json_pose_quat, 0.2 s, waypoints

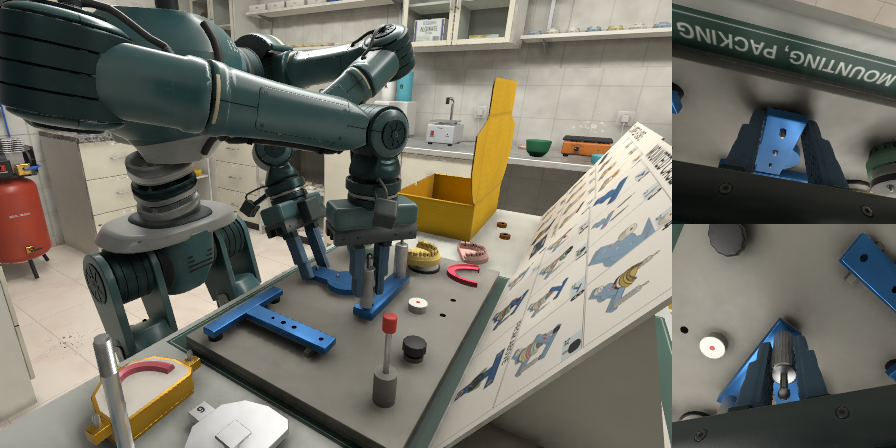R 486 -58 65, 0 0 -100, -64 -76 0, 19. L 354 -2 34, 42 0 -91, 1 100 0, 36. Base. Camera 696 -471 317, -51 79 -33, 84 54 2
{"right": {"position": [0.486, -0.058, 0.065], "rotation": [0.001, -0.939, 0.343, 0.002], "gripper": 0.019}, "left": {"position": [0.354, -0.002, 0.034], "rotation": [0.216, 0.004, 0.976, -0.002], "gripper": 0.036}, "base": [0.000, 0.000, 0.000]}

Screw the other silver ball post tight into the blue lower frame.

{"right": {"rotation": [0.001, -0.838, 0.546, 0.001], "gripper": 0.013}, "left": {"position": [0.355, -0.002, 0.034], "rotation": [0.215, 0.003, 0.977, -0.002], "gripper": 0.030}}
